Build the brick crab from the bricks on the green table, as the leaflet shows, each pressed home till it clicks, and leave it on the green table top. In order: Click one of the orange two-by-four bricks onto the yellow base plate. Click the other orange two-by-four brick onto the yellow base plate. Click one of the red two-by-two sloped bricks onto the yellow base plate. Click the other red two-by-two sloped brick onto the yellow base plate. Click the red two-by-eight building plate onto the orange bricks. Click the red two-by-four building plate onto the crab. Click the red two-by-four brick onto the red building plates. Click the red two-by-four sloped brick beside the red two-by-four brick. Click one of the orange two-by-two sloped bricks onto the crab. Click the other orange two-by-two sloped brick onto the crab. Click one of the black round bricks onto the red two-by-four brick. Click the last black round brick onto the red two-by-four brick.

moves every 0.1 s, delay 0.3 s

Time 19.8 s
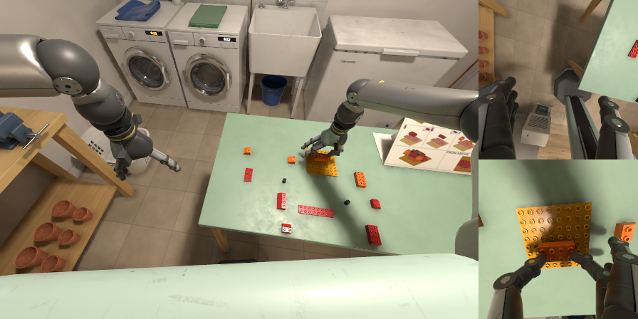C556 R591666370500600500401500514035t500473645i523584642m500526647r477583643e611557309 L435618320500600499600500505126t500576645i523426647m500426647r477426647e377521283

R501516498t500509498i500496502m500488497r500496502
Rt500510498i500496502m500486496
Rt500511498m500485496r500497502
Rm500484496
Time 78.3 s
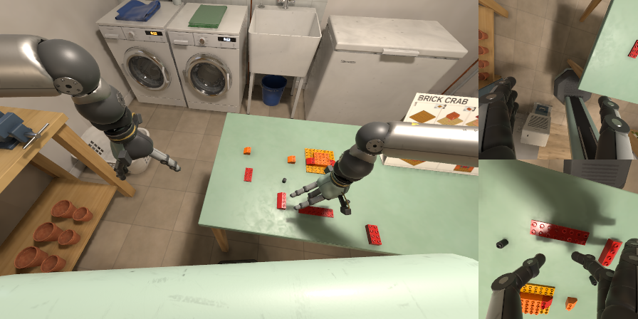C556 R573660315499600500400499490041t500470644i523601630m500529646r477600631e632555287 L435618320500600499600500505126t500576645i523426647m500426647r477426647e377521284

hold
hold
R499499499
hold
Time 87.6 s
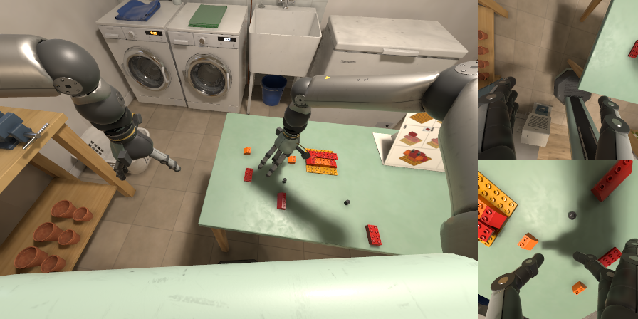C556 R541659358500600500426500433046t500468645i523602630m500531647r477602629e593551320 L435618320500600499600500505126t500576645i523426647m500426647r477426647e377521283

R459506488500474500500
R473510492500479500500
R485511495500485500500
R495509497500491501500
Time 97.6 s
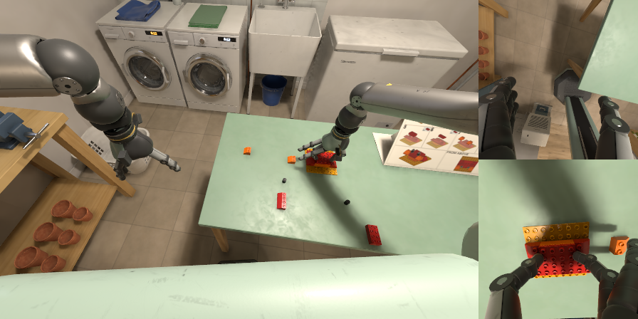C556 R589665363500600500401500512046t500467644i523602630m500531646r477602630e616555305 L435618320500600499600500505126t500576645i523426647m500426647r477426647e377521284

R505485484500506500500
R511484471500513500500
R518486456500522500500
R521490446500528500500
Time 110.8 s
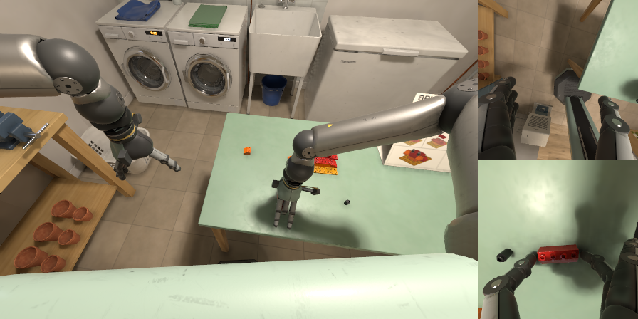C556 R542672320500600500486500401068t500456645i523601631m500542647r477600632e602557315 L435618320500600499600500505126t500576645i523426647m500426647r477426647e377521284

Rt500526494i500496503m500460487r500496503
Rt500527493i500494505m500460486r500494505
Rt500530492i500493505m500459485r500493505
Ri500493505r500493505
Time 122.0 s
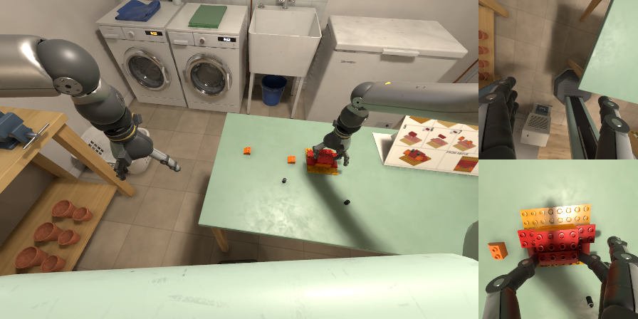C556 R591664364500600500599500488056t500462644i523583643m500536646r477579645e615550307 L435618320500600499600500505126t500576645i523426647m500426647r477426647e377521284

R498501499
R497500498
R497499498
R497499498
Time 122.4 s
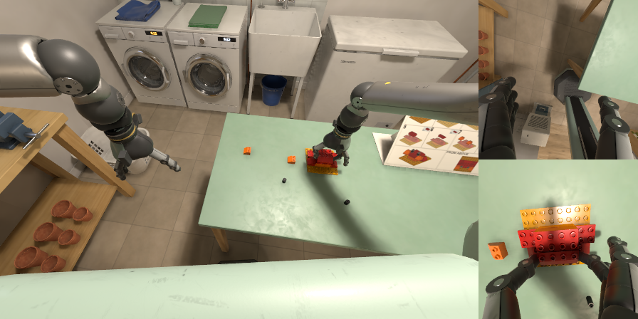C556 R591664364500600500599500488056t500462644i523583643m500536646r477579645e615550307 L435618320500600499600500505126t500576645i523426647m500426647r477426647e377521284

R497498498
hold
R500500499
R500502500
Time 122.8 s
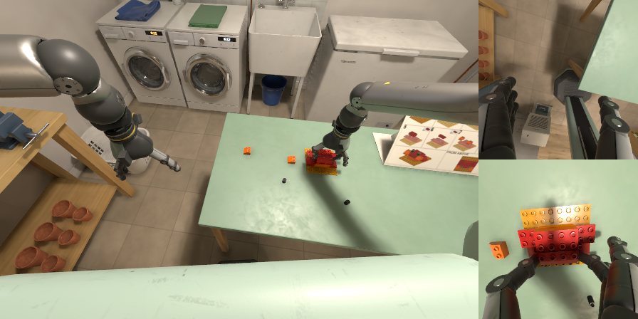C556 R590664363500600500599500488056t500462644i523583643m500536646r477579645e615550307 L435618320500600499600500505126t500576645i523426647m500426647r477426647e377521284

R500503499
hold
R501503500
R501502500
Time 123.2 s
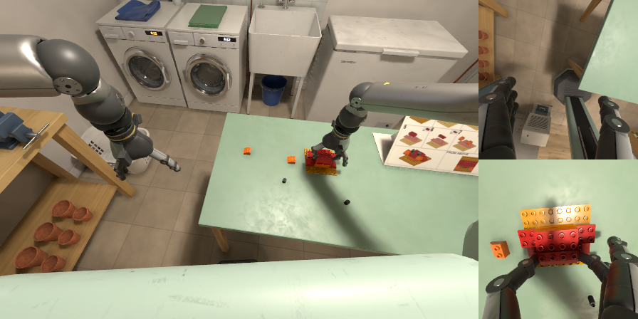C556 R590664364500600500599500488056t500462644i523583643m500536646r477579645e615550307 L435618320500600499600500505126t500576645i523426647m500426647r477426647e377521284

R500501500
R500501500
R500500501
hold
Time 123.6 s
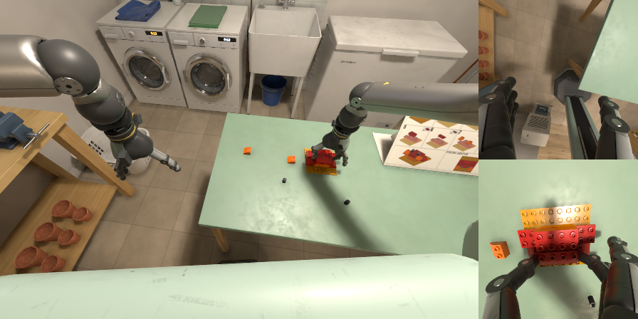C556 R590664364500600500599500488056t500462644i523583643m500536646r477579645e615550307 L435618320500600499600500505126t500576645i523426647m500426647r477426647e377521284

R499500500
R499498501
R500499500
R500501499
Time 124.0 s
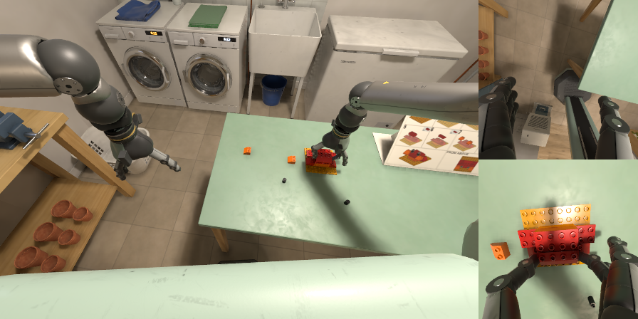C556 R590664364500600500599500488056t500462644i523583643m500536646r477579645e614550307 L435618320500600499600500505126t500576645i523426647m500426647r477426647e377521284

R500502498
R500503498
hold
R500502498
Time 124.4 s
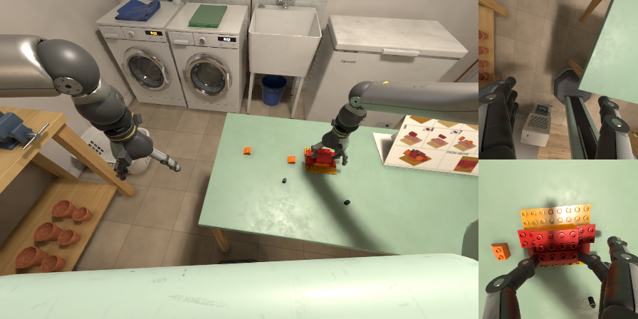C556 R590664364500600500599500488056t500462644i523583643m500536646r477579645e614550307 L435618320500600499600500505126t500576645i523426647m500426647r477426647e377521284

R501501498
hold
R502501499
R503499499
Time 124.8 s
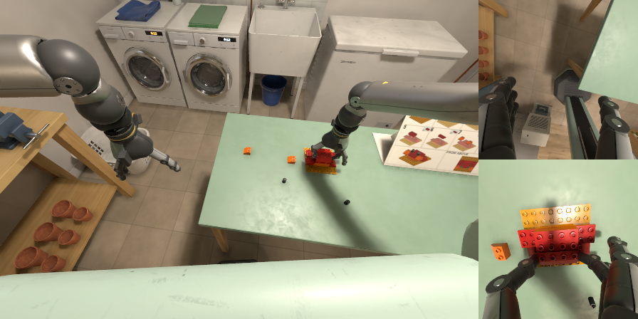C556 R590664365500600500599500488056t500462644i523583643m500536646r477579645e614550308 L435618320500600499600500505126t500576645i523426647m500426647r477426647e377521284

R503500499
hold
R501499499
hold
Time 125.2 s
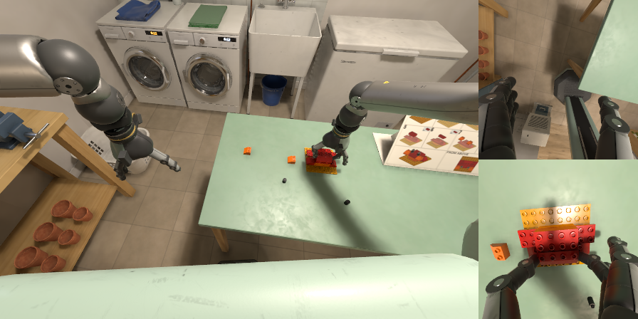C556 R590664365500600500599500488056t500462644i523583643m500536646r477579645e614550307 L435618320500600499600500505126t500576645i523426647m500426647r477426647e377521284

R501501500
R500502500
R500502499
hold
R499501498
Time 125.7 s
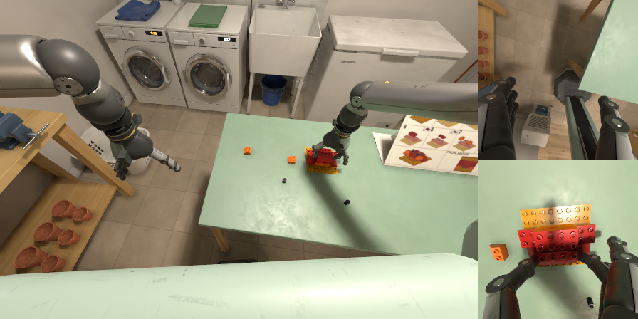C556 R591664365500600500599500488056t500462644i523583643m500536646r477579645e614550307 L435618320500600499600500505126t500576645i523426647m500426647r477426647e377521284

R500500498
R501501498
R501500497
R501499496
hold
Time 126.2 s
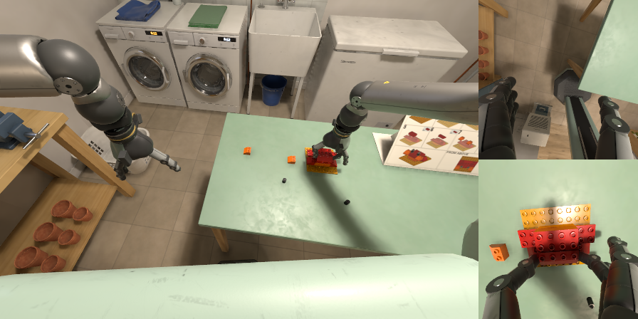C556 R591664365500600500599500488056t500462644i523583643m500536646r477579645e614550307 L435618320500600499600500505126t500576645i523426647m500426647r477426647e377521284

R501499497
hold
R500500498
R499501498
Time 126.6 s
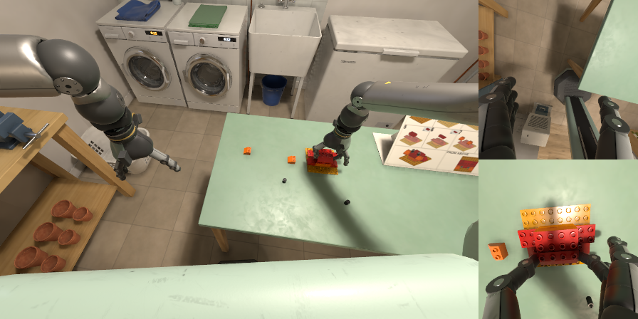C556 R591664364500600500599500488056t500462644i523583643m500536646r477579645e615550307 L435618320500600499600500505126t500576645i523426647m500426647r477426647e377521284

R499502498
R499503499
hold
R498502499
R498501498
hold
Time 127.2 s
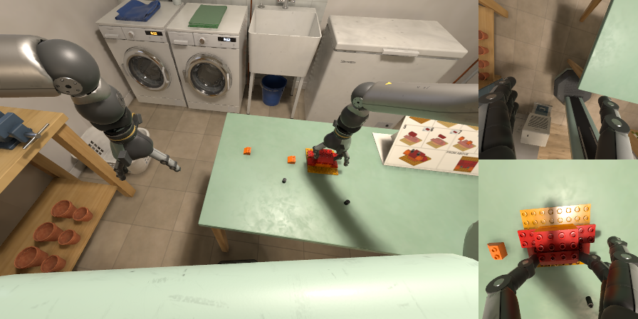C556 R591664364500600500599500488056t500462644i523583643m500536646r477579645e615550307 L435618320500600499600500505126t500576645i523426647m500426647r477426647e377521284

R498500498
R497499497
R497500497
R498499498
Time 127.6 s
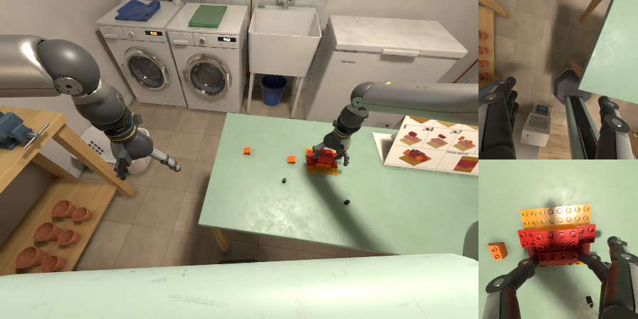C556 R591664364500600500599500488056t500462644i523583643m500536646r477579645e615550307 L435618320500600499600500505126t500576645i523426647m500426647r477426647e377521284

hold
hold
R500501499
R500502499
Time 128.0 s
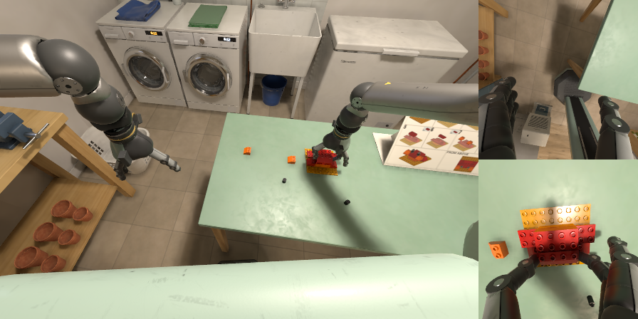C556 R590664363500600500599500488056t500462644i523583643m500536646r477579645e615550307 L435618320500600499600500505126t500576645i523426647m500426647r477426647e377521284

R500503499
hold
R501502500
R500501500
R499501499
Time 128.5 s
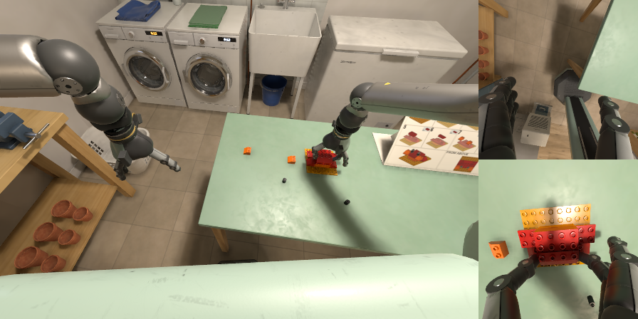C556 R590664364500600500599500488056t500462644i523583643m500536646r477579645e615550307 L435618320500600499600500505126t500576645i523426647m500426647r477426647e377521284

R498500500
R498499500
R498500500
R498499500
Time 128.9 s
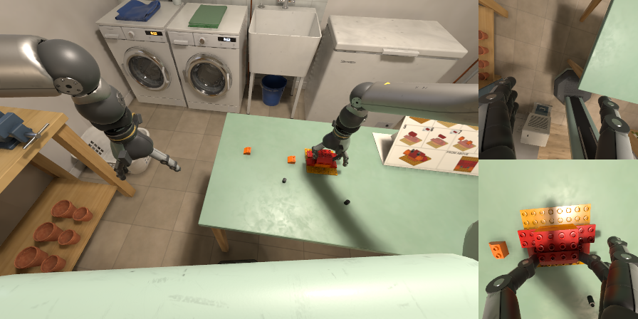C556 R590664363500600500599500488056t500462644i523583643m500536646r477579645e615550307 L435618320500600499600500505126t500576645i523426647m500426647r477426647e377521284

hold
R499500500
R499501499
R500502499
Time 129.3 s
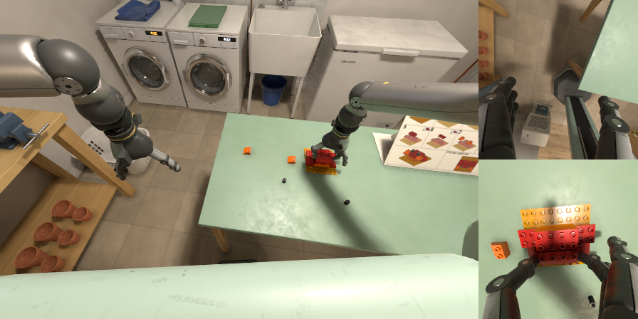C556 R589664364500600500599500488056t500462644i523583643m500536646r477579645e614550307 L435618320500600499600500505126t500576645i523426647m500426647r477426647e377521284

R500503498
hold
R501502498
R501500499
R501501499
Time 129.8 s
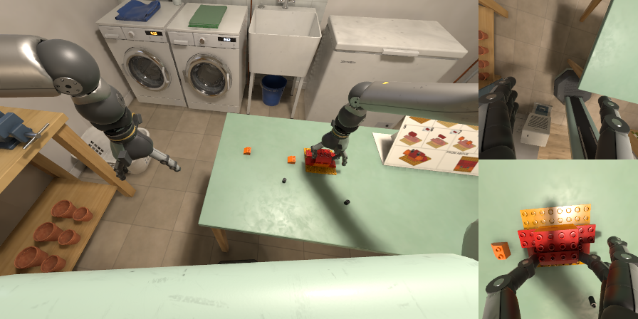C556 R589664364500600500599500488056t500462644i523583643m500536646r477579645e614550308 L435618320500600499600500505126t500576645i523426647m500426647r477426647e377521284

R501500499
R502499500
R502500501
R501499500
R501499500
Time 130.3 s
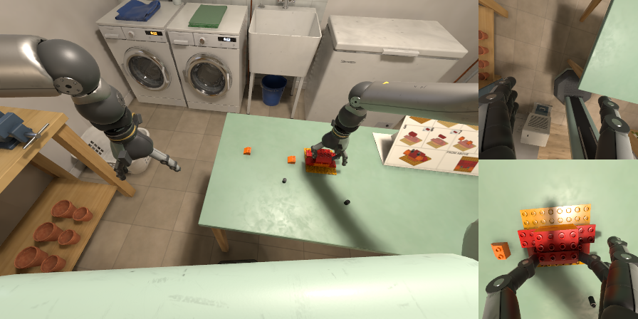C556 R589664364500600500599500488056t500462644i523583643m500536646r477579645e614550307 L435618320500600499600500505126t500576645i523426647m500426647r477426647e377521284

R501500500
R500501499
R500502499
hold
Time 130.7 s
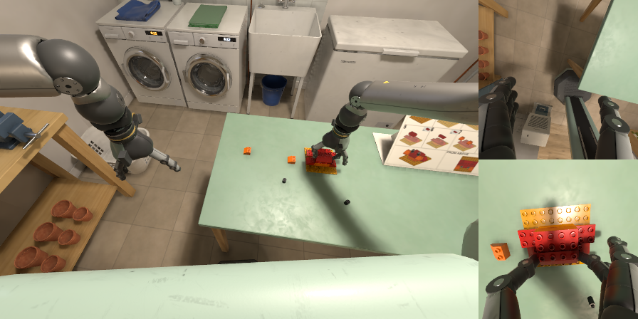C556 R590664365500600500599500488056t500462644i523583643m500536646r477579645e614550307 L435618320500600499600500505126t500576645i523426647m500426647r477426647e377521284

R499503498
R499502499
R501501499
hold
R501500498
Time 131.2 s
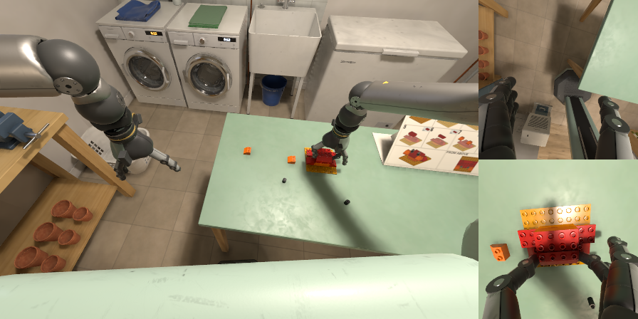C556 R590664365500600500599500488056t500462644i523583643m500536646r477579645e614550308 L435618320500600499600500505126t500576645i523426647m500426647r477426647e377521284

R502499498
R502500498
R502499497
hold
R501500498
R500501498
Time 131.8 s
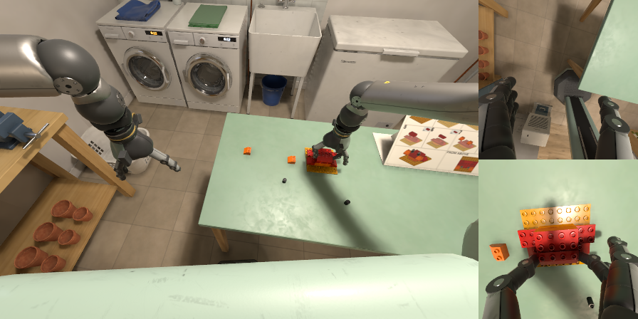C556 R591664365500600500599500488056t500462644i523583643m500536646r477579645e614550307 L435618320500600499600500505126t500576645i523426647m500426647r477426647e377521284

R500502498
R500502499
R499503499
R499502498
R499501497
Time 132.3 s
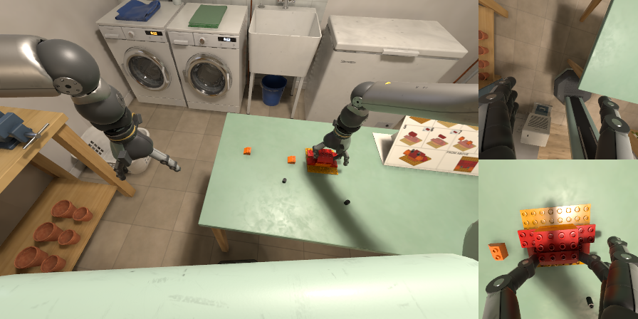C556 R591664364500600500599500488056t500462644i523583643m500536646r477579645e615550307 L435618320500600499600500505126t500576645i523426647m500426647r477426647e377521284

R498501497
R498500498
R497499497
R497500498
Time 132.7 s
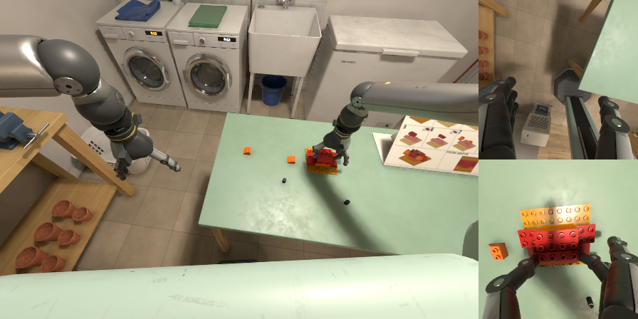C556 R591664364500600500599500488056t500462644i523583643m500536646r477579645e615550307 L435618320500600499600500505126t500576645i523426647m500426647r477426647e377521284

R498499499
hold
R500499500
R500501500
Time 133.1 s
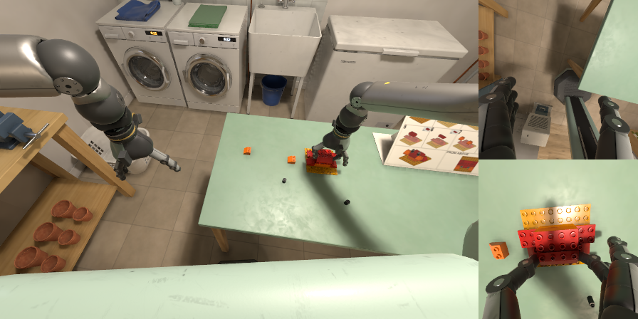C556 R590664364500600500599500488056t500462644i523583643m500536646r477579645e615550307 L435618320500600499600500505126t500576645i523426647m500426647r477426647e377521284

R500502500
R500503499
hold
R500502499
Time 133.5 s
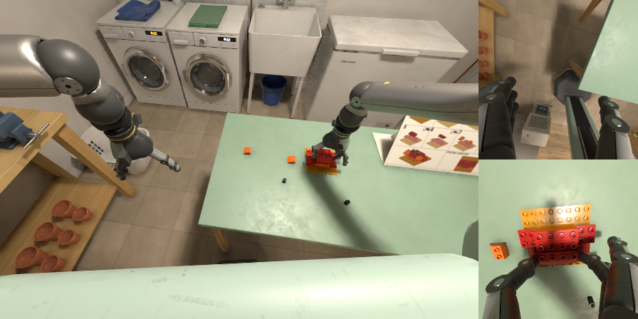C556 R590664364500600500599500488056t500462644i523583643m500536646r477579645e614550307 L435618320500600499600500505126t500576645i523426647m500426647r477426647e377521284

R500501499
hold
hold
R500499499
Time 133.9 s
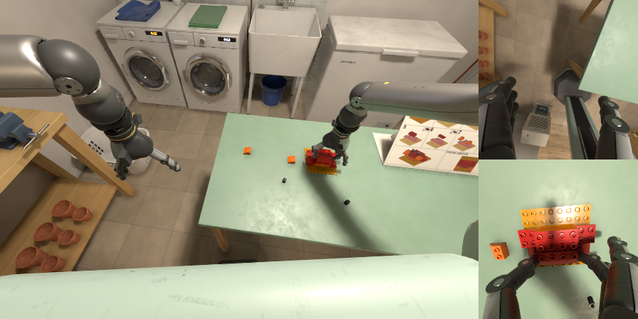C556 R590664364500600500599500488056t500462644i523583643m500536646r477579645e614550307 L435618320500600499600500505126t500576645i523426647m500426647r477426647e377521284

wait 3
Rt500524495i500499500m500463489r500499500
R500500499t500510498m500484497
R500502499t500499500i500501500m500500501r500501500
Ri500501500m500501500r500501500
hold
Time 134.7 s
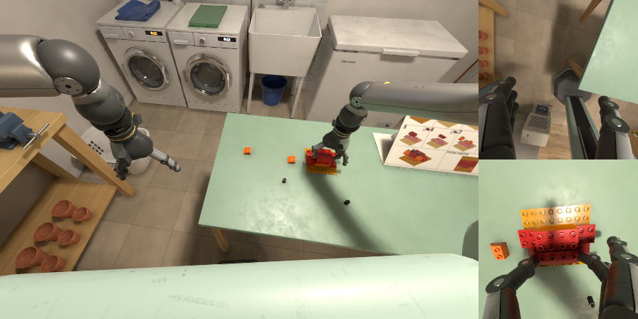C556 R590664364500600500599500488057t500462644i523582644m500537646r477578645e614550307 L435618320500600499600500505126t500576645i523426647m500426647r477426647e377521284

Rt500499500m500500499
Rt500498500m500501500
Rt500494500i500505497m500505500r500505497
Rt500494500i500510494m500506500r500513492
Rt500496500i500514490m500504500r500514492
